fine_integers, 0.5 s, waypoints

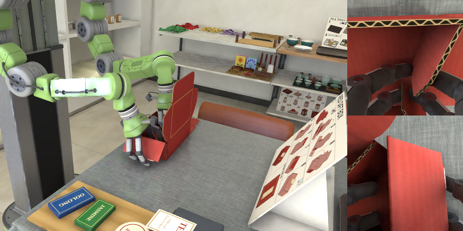R 516 -68 18, 39 20 -90, 4 -98 -20, 67, tips 18 -35 132, 18 47 146, -18 26 128, -18 -35 131. L 489 121 21, 18 2 -98, -3 100 1, 0, tips 20 16 146, 18 2 140, -18 -5 144, -18 11 145. Base. Camera 948 -790 551, -40 81 -42, 88 47 6
51615,-6837,1810,-28742,-37,-5946,6665,1825,-3532,13245,1842,4732,14650,-1842,2627,12848,-1842,-3513,13055,48891,12079,2131,-437,29590,232,0,2019,1583,14646,1842,243,13958,-1842,-508,14368,-1842,1099,14549,0,0,0

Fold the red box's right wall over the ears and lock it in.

51679,-6810,1807,-28744,-55,-5929,7733,1927,-4766,14899,1842,4660,14614,-1842,2549,12845,-1842,-4367,13644,48643,11910,1064,-557,29685,-4,0,2042,-674,13626,1842,1852,12942,-1842,860,13657,-1842,-909,13601,-1,39,7
